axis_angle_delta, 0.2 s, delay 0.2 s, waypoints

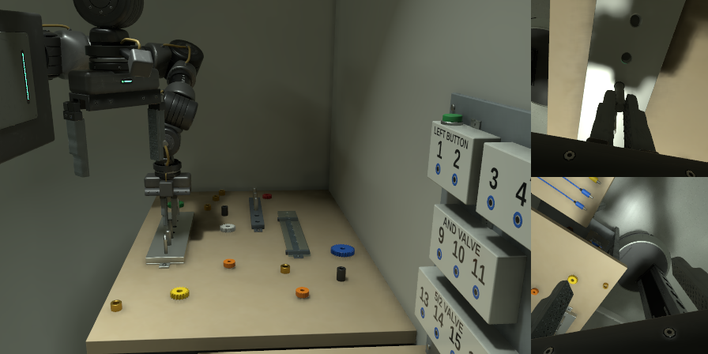R 419 -222 356, 0 0 -100, -59 -80 0, 110. L 344 308 67, 0 0 -100, 99 11 0, 11. Base. Camera 654 -881 517, -5 96 -27, 100 6 0

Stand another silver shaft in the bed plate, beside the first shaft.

right position: -0.1 0.1 0.0; rotation: 0.02 -0.17 0.98 0.1
left position: 0.0 0.0 -1.5; rotation: -0.88 -0.41 -0.24 0.1; gripper: 0.0
base: 0.0 0.0 0.1
